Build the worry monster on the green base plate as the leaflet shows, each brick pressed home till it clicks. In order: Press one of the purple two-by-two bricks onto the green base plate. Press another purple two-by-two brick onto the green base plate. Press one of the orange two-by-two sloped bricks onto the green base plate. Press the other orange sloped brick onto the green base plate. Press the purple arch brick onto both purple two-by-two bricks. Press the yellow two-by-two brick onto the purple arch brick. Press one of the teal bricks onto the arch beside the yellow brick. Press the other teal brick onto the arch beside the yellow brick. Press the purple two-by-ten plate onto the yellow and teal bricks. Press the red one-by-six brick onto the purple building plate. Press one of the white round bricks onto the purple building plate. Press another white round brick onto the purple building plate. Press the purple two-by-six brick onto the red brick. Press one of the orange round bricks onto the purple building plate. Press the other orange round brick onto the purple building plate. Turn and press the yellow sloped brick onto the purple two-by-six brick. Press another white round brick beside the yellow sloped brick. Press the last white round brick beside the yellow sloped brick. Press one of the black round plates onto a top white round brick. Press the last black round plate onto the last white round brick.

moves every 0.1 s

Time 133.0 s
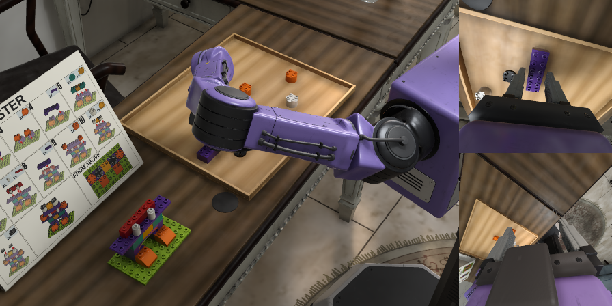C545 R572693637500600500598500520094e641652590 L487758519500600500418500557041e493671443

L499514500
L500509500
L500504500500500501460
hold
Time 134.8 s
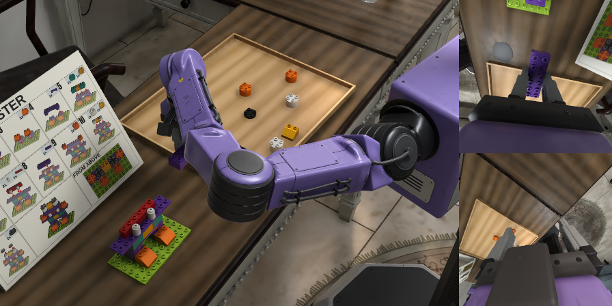C545 R572693636500600500598500520094e640653590 L472740491500600501417499556030e500681411

L464486428
L464491427498498500500e519555472
L465495429e519546479
L467498432e517530484
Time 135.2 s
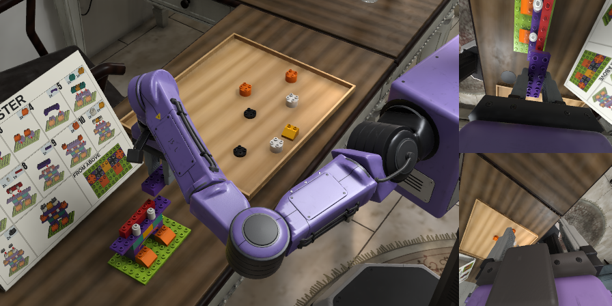C545 R572693637500600500598500520094e640652590 L460735467500600501416499554030e507700400

L472502444
L479506457
L487510475499499500500
L494512488
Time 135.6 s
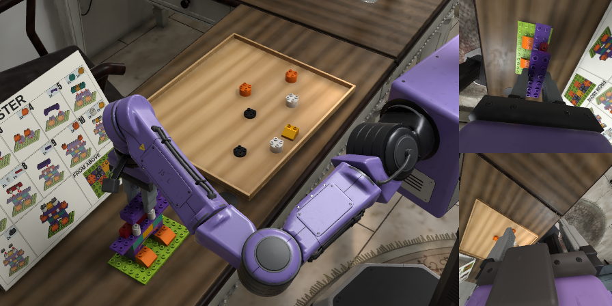C545 R572693636500600500598500520094e641652590 L452736452500600501416500554030e511706397

L498511496
L500508499
hold
hold
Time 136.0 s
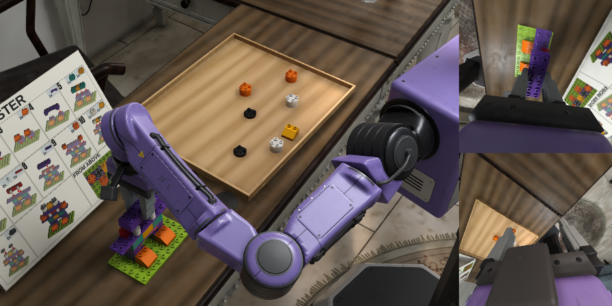C545 R572693637500600500598500520094e641652590 L452739451500600500415500553030e511708396

hold
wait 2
L499503500500500501500
L498506500
L498508500
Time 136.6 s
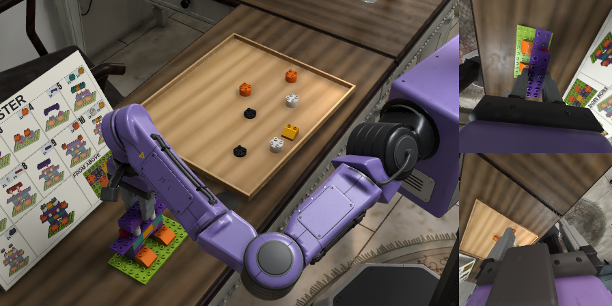C545 R572693637500600500598500520094e641652590 L452740451499600500415499553030e512708396

L498507501
L500505502
L501503503
L500502502
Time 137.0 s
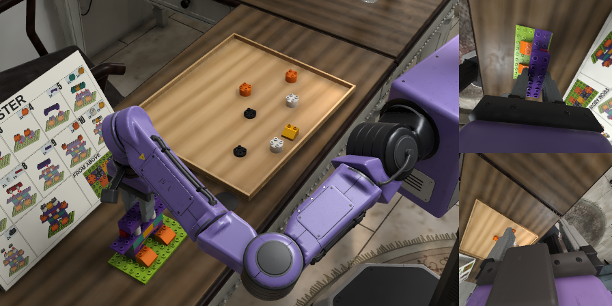C545 R572693637500600500598500520094e641652590 L451741451499600500416499554030e512708396

L497502500
L497502497
L498502496
L502502497
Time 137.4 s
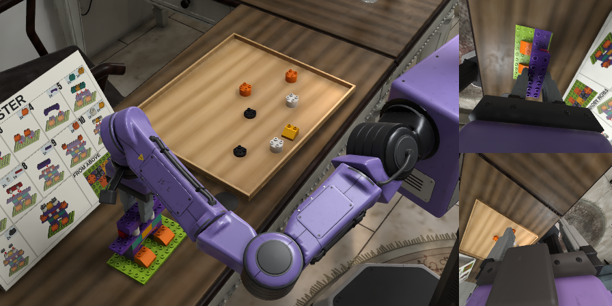C545 R572694637500600500598500520094e641652590 L451741451499600500415499553030e512708396

L504502498
L503506500
L500510501
L499513502
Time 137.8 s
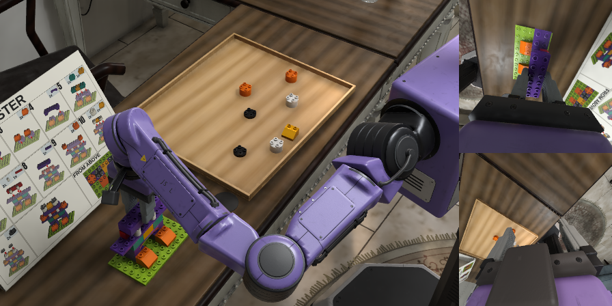C545 R572693636500600500598500520094e640652590 L451741450499600500415499553030e512709396

L499515502
L499516501
L499516501
hold
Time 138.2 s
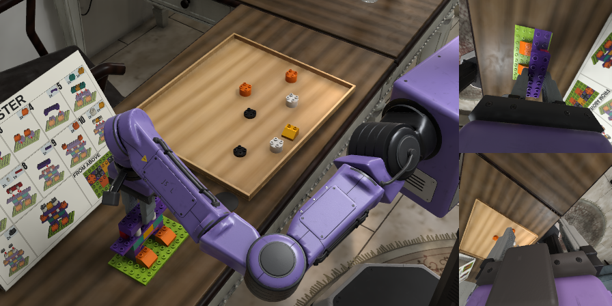C545 R573693636500600500598500520094e640652590 L452742450498600500416498553030e512709396

hold
hold
L499517501
L499518501
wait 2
L499518501
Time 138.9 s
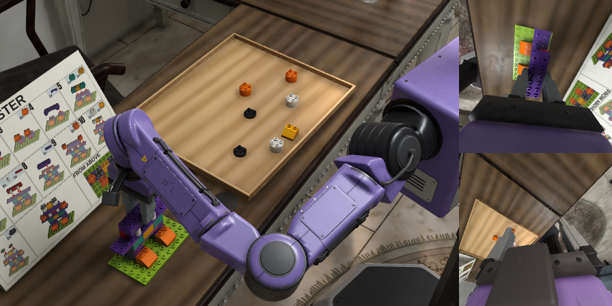C545 R573693636500600500598500520094e641652590 L451742450498600500416499554030e512709396

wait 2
L499510501
L499503501
L499502501
L499502501500500499511
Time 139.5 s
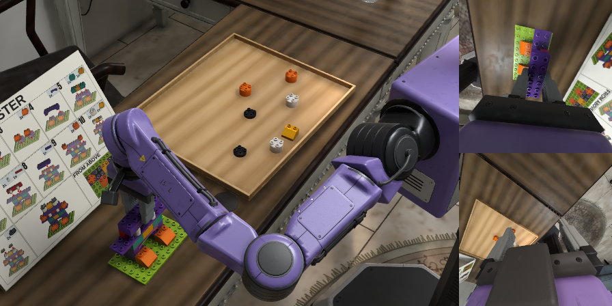C545 R572693637500600500598500520094e641652590 L451742451499600500415499553030e512709396

hold
hold
hold
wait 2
L500491501
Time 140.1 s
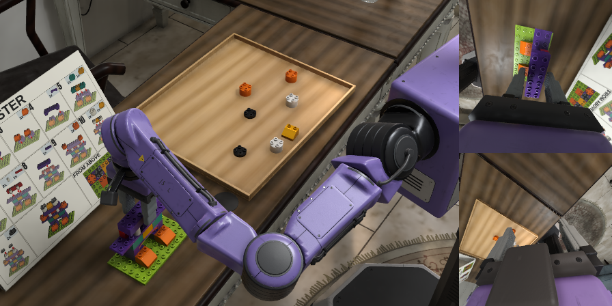C545 R572693637500600500598500520094e641652590 L451742451500600500416500554041e512708396

L502481505
L509476520
L518478538500501500500
L526486556
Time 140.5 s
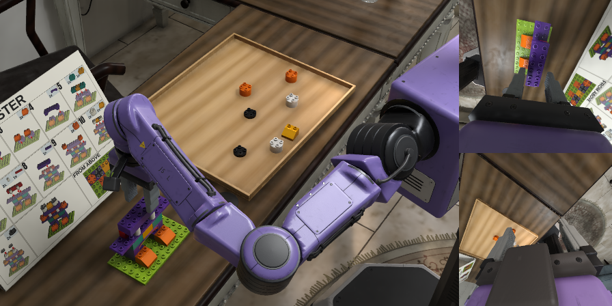C545 R572693636500600500598500520094e641652590 L453735456499600500416499554041e510704397

L531494567
L533503572500501500500
L534507573
L534511573501502500500
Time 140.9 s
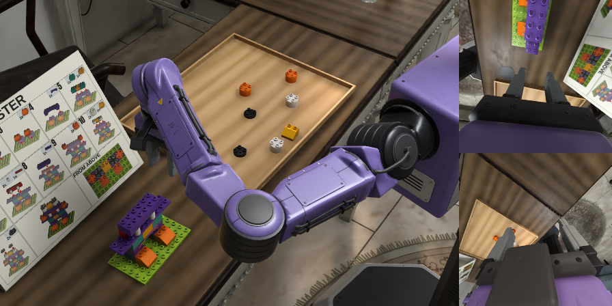C545 R572693637500600500598500520094e641652590 L464734478499600499416500555041e503690405

L534513573
L534516573501502499500
L534516573
L534516574502502500500
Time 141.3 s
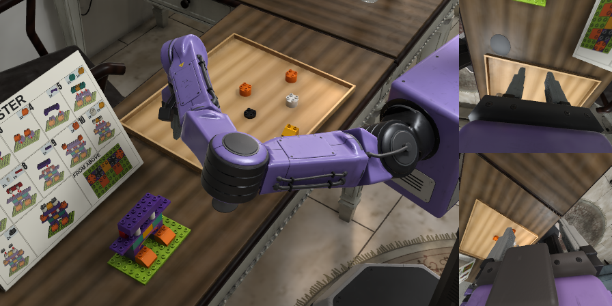C545 R572693637500600500598500520094e641652590 L475738502500600498417501556041e496674423

L534516574502502500500
L534516574502502500500e496484571
L534516573e499492572
L534516574501502500500
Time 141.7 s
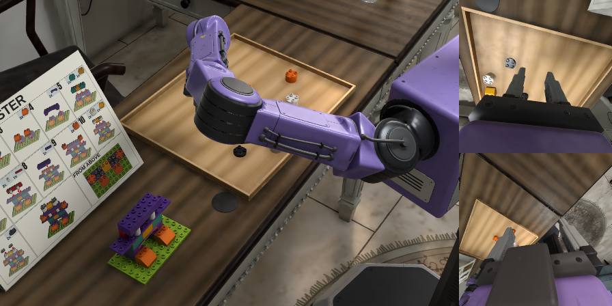C545 R572693637500600500598500520094e640653590 L484742523499600499418500558041e495667446

L533515574
L534515574502502500500
L533515573e518510569
L533515571502501500500e522515566
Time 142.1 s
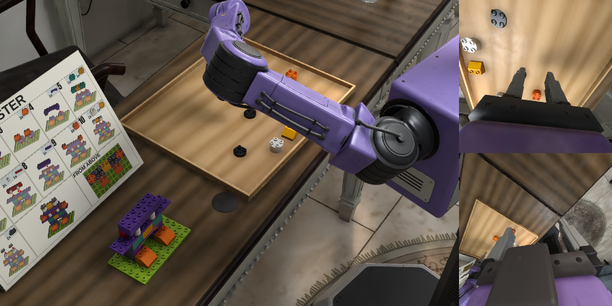C545 R572693637500600500598500520094e641652590 L495747547500600499419500559041e499668471

L530515565e524519561
L524516553501501500500
L518516540
L510515524
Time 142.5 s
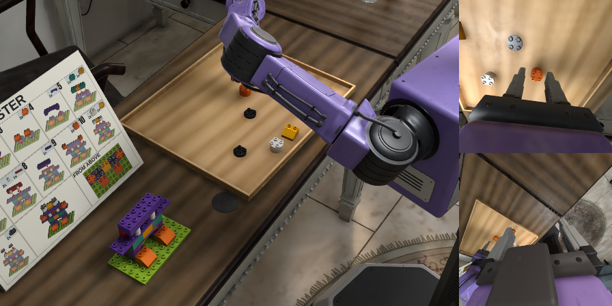C545 R572694637500600500598500520094e641652590 L505752567500600499420501560041e506674489

L504514512
L500511504
L499508500
hold
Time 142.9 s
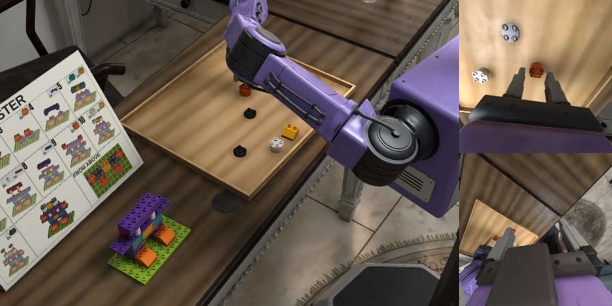C545 R572693637500600500598500520094e640652590 L506756572500600499420500560041e508677492

hold
hold
L499508500
L498515500
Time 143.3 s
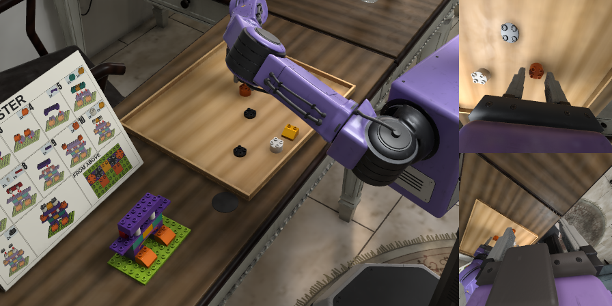C545 R572693637500600500598500520094e640652590 L506757572500600500420500560041e508677492

L498519500
L498517500
L500511500
L500506500500500500460
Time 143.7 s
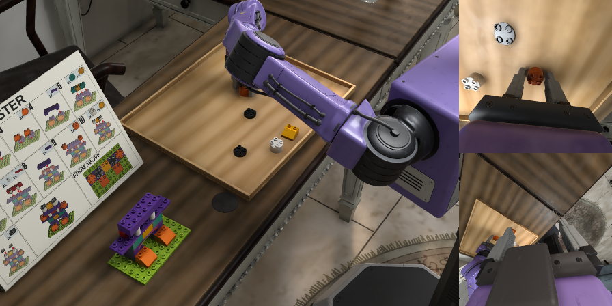C545 R572693637500600500598500520094e640652590 L506762572500600500420500560040e508680493

hold
hold
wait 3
L500491500
L499479497
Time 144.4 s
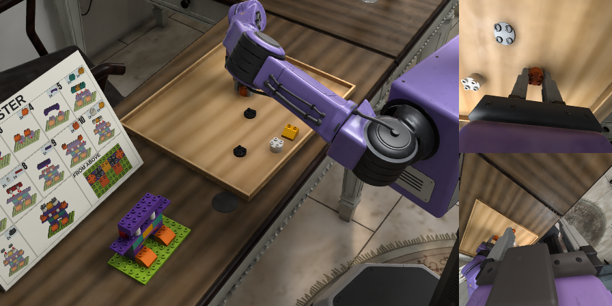C545 R572693637500600500598500520094e640652590 L506762572500600500420500560030e508680493

L493468485e490480479
L485464468
L475469449500499500500
L469476435
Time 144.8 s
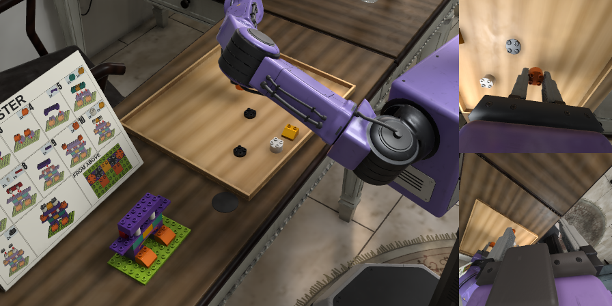C545 R572694637500600500598500520094e640652590 L502751564499600500420499560030e503672483

L466482428e476481429
L466485425499499499500e479489425
L465486425e484495424
L465486425499498499500e490499424
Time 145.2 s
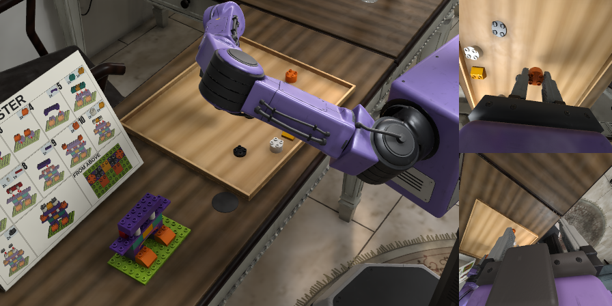C545 R572693637500600500598500520094e640652590 L492746543499600501419499559030e496667459

L465486424e495504424
L465486424499498500500e500510425
L465486424
L465486425499498500500
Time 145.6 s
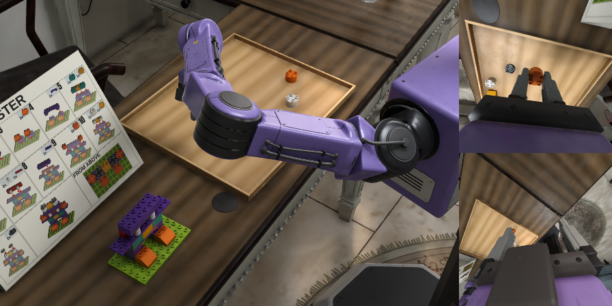C545 R572693637500600500598500520094e640652590 L479740515500600501418499558030e495670434

L465486425
L465486425499498500500
L465487425
L465488425498498500500
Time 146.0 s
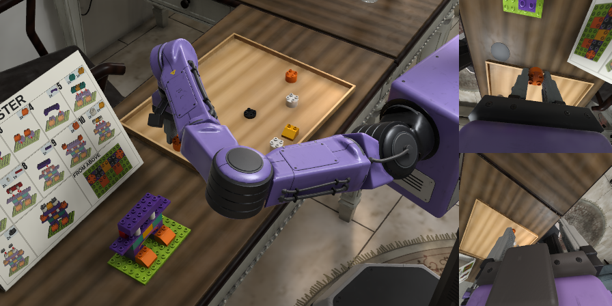C545 R572693637500600500598500520094e640652590 L468735491500600502417499556030e500680412

L465490425
L464493424498498500500
L464495424
L464496424e516533482
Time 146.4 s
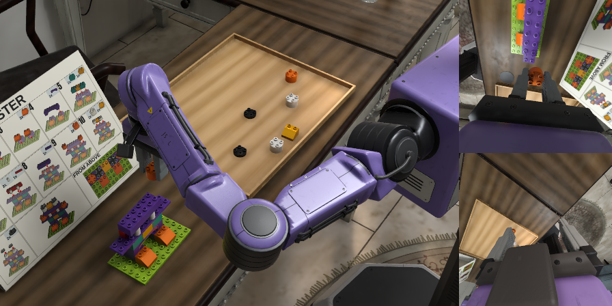C545 R572693637500600500598500520094e640652590 L456731466500600501416499555030e506697401

L466497426499499500500
L468499430
L474502442499499500500
L480506456498499500500
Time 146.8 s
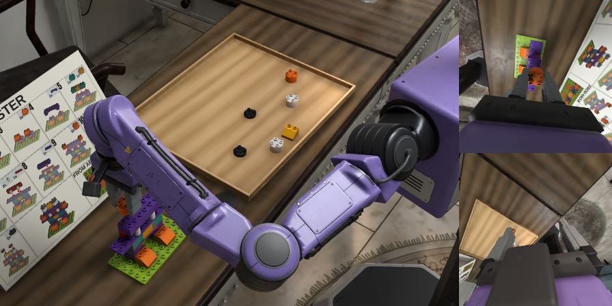C545 R572693636500600500598500520094e640653590 L446730444500600501416499554030e510704397

L488510473
L493512487e503499497
L498511496
L499508499
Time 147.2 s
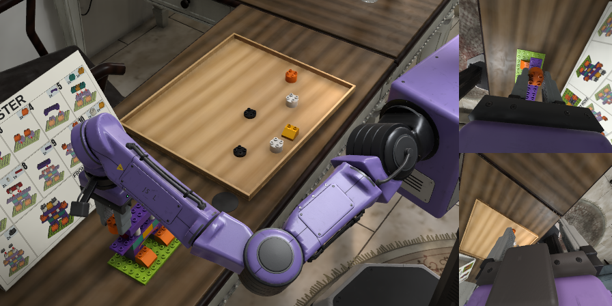C545 R572693637500600500598500520094e640653590 L442733437500600500416500554030e511705396

hold
hold
hold
hold
hold
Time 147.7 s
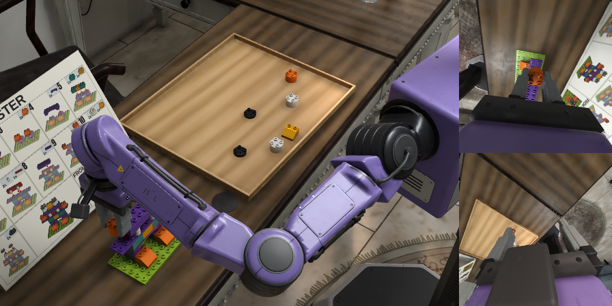C545 R572693637500600500598500520094e640653590 L442734437500600500416500554030e511705396

L501508500502500501500
L501514499504499501500
L502521498506499501500
L501523498507500501500
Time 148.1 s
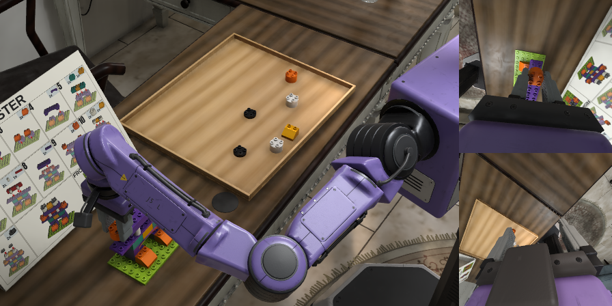C545 R572693637500600500598500520094e640653590 L443738436499600504415497553030e513708395

L500523499507500502500
L500520500506500502500
L500515500504500501500
L500510501
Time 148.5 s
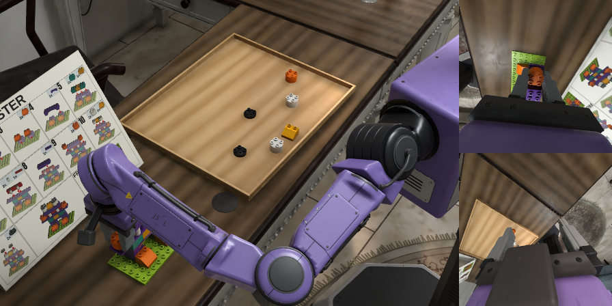C545 R572693637500600500598500520094e640653590 L443744436498599510415492553030e516714394

L500506502
L499504504499500500500
L499503504494500499500
L499503503489500498500
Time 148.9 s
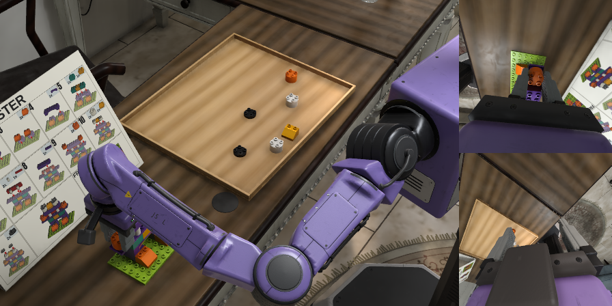C545 R572693636500600500598500520094e640653590 L443746437498600509415493553030e515713394

L500506501490500498500
L500509501
L500510500
L500511500
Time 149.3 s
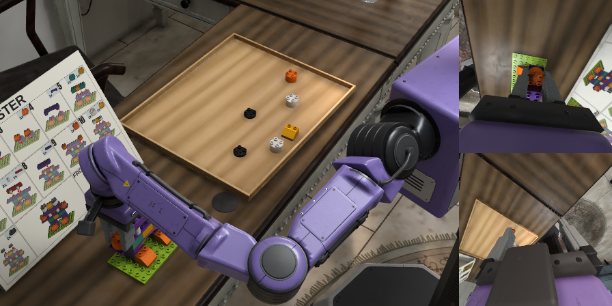C545 R573693637500600500598500520094e640653590 L443746438499600500415499553030e513709395

L500511500
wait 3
L500506500
L500503500
L500502500
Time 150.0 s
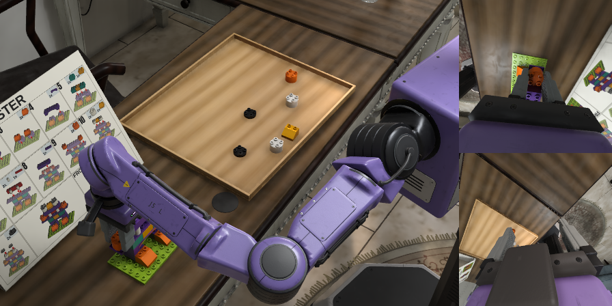C545 R572694637500600500598500520094e640653590 L442747438499600500415499553030e513709395

L500502500500500499511
hold
hold
hold
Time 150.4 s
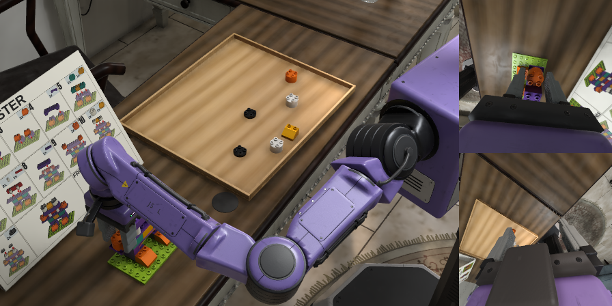C545 R572693637500600500598500520094e640653590 L442747438500600500415500553041e513709395

hold
hold
L500490500
L501479502
L508467512
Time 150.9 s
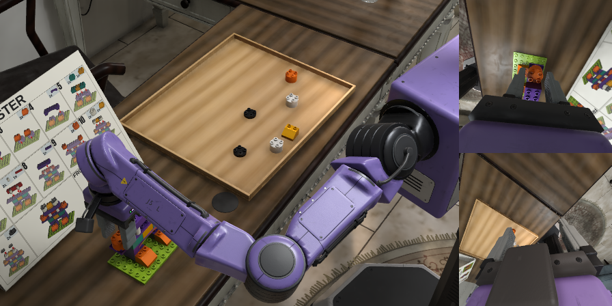C545 R572693636500600500598500520094e640653590 L442744438500600500415500553041e513708395

L517463525
L528471543
L536484557
L542495567
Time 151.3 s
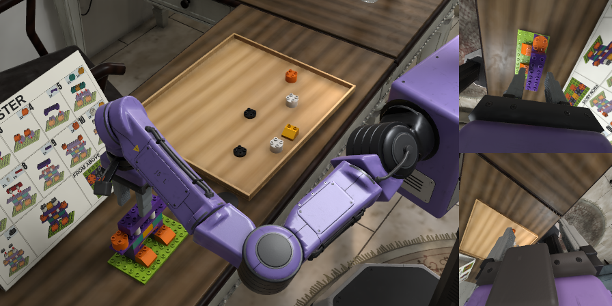C545 R572693636500600500598500520094e640653590 L450734449499600500415500553041e511703396

L545501571500501500500
L547503572
L547505571
L547508571501501499500
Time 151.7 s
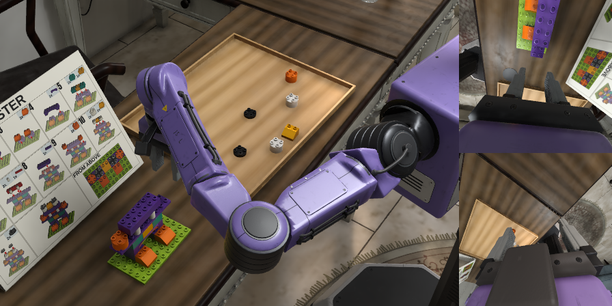C545 R572693637500600500598500520094e640653590 L466734475499600499416500554041e506695401

L546510571
L546513571501501499500
L546513570501501499500
L546514570
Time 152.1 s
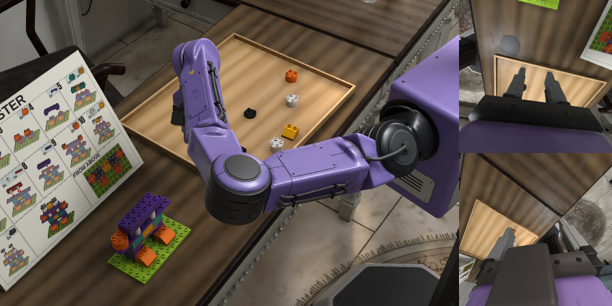C545 R572693637500600500598500520094e640653590 L479737495499600499416500555041e498682414

L546513570501502500500
L546513571
L545513571
L545513571502501499500
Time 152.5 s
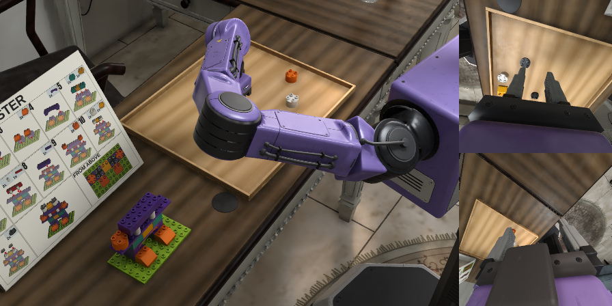C545 R572693637500600500598500520094e640653590 L496741521499600498417500556041e494670437

L546513571502501499500e505486576
L546513571e510492576
L546513572502501500500e515499576
L546513572e521502575
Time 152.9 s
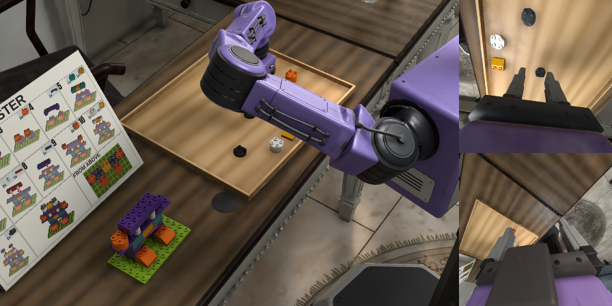C545 R572693637500600500598500520094e640652590 L510745544500600499418500557041e497666463

L546513571501501500500e526507573
L546513571501501500500e532511571
L546513571e537516567
L544513569502501500500
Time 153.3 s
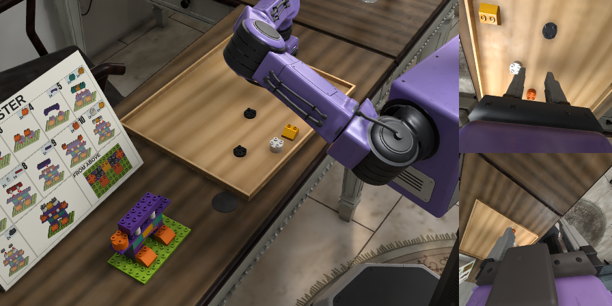C545 R572694637500600500598500520094e641652590 L525749568500600498418501558041e507670487

L541513564
L534514552
L526515539
L515515524
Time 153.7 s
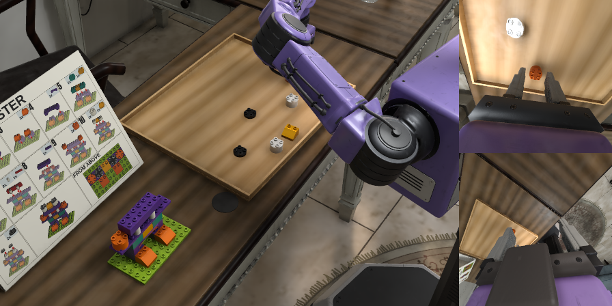C545 R572694637500600500598500520094e640652590 L536753584500600499419500558041e520677504

L506514512
L501511504
L499508501
hold
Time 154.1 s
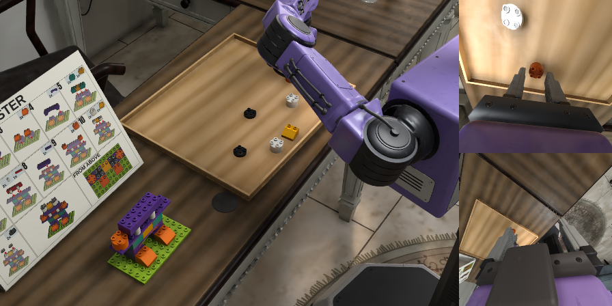C545 R572693637500600500598500520094e640652590 L537757586500600500419500558041e523680507

hold
hold
hold
L499508500
L499515500e498509501
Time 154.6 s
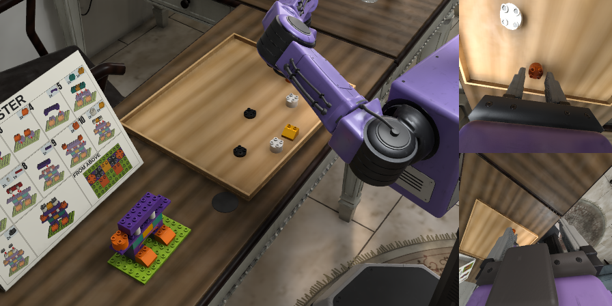C545 R572693637500600500598500520094e640652590 L537758586499600500419499558041e523680507

L499519500
L499516500
L499511500
L500505500500501500460
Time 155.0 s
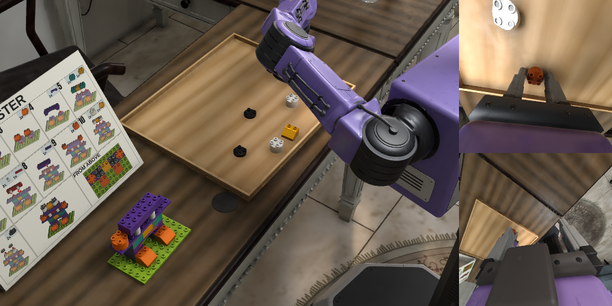C545 R572694637500600500598500520094e641652590 L537762586500600500419500558041e522683507

hold
L500501500
hold
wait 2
L500490499
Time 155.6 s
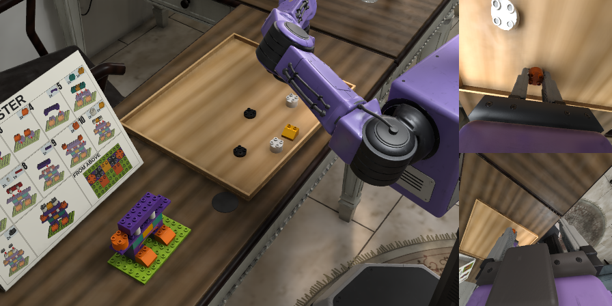C545 R572693637500600500598500520094e641652590 L537763586500600500419500559030e523684507

L498478497
L489467483
L478465466e470467466
L466470447500499499500e457466450
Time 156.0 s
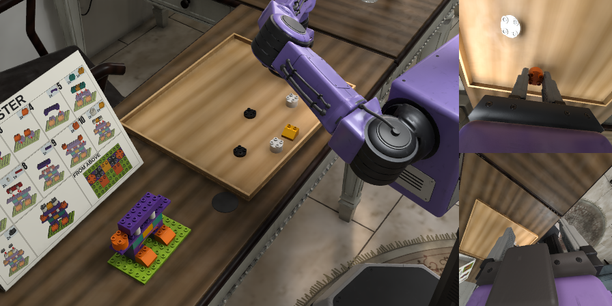C545 R572694637500600500598500520094e641652590 L535755584499600500419499559030e518677502

L459478435e454471439
L455484428499499499500e456476432
L454487426498499500500e462481428
L454487426e467486425
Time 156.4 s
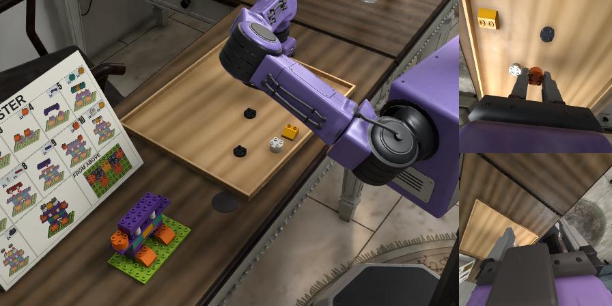C545 R572694637500600500598500520094e640653590 L522748563500600501418499558030e503668481

L454487426499499500500e473492423
L454488426499499500500e479496420
L453488425499498500500e485503419
L453488426
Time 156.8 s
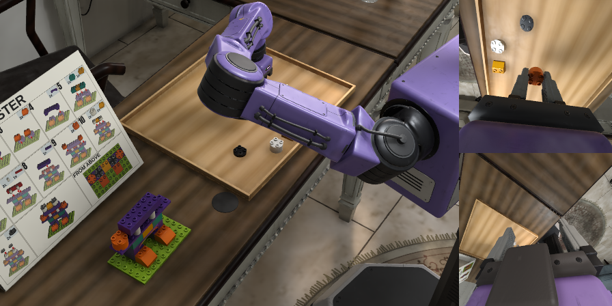C545 R572694637500600500598500520094e640652590 L507743539500600501418499557030e495667455

L453488426
L454488426498499500500
L454488426e508526425
L454488426499498500500
